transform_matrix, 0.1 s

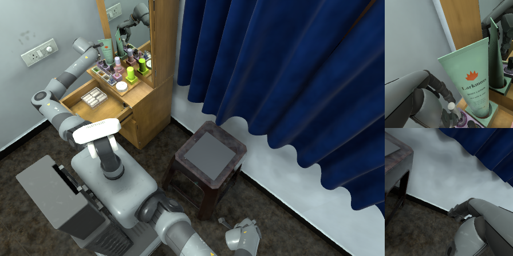R 338 -469 132, 0 0 -100, 97 -25 0, 96, tips 17 -13 122, 29 106 123, 6 107 125, -18 107 121. L 459 752 250, 24 -9 -97, -37 -93 0, 6, tips 16 -31 124, 25 -63 126, 6 -44 63, -14 -43 57. Base. Camera -47 -330 1365, 43 28 -86, 68 -72 11
right matrix: 0.249 0.968 -0.004 0.338 0.968 -0.249 0.004 -0.469 0.003 -0.005 -1.000 0.132; gripper: 0.096; thumb: 0.017 -0.013 0.122; index: 0.029 0.106 0.123; middle: 0.006 0.107 0.125; ring: -0.018 0.107 0.121
left matrix: 0.896 -0.371 0.242 0.459 -0.359 -0.928 -0.094 0.752 0.259 -0.002 -0.966 0.250; gripper: 0.006; thumb: 0.016 -0.031 0.124; index: 0.025 -0.063 0.126; middle: 0.006 -0.044 0.063; ring: -0.014 -0.043 0.057
base: 0.000 0.000 0.000

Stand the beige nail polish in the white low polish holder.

left matrix: 0.896 -0.372 0.243 0.459 -0.360 -0.928 -0.094 0.752 0.260 -0.003 -0.966 0.250; gripper: 0.012; thumb: 0.016 -0.027 0.124; index: 0.025 -0.066 0.125; middle: 0.006 -0.045 0.070; ring: -0.014 -0.040 0.063
